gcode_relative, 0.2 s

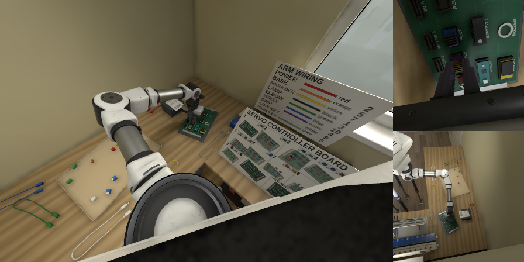R 754 -135 55, 0 0 -100, -64 -77 0, 14. Base. Head -15 55. Camera 240 -19 688, 56 -15 -82, -26 -97 0

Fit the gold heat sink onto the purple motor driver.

G91 G1 X-0.2 Y0.2 Z-3.5 A0.0 B0.0 C0.0 S0.1
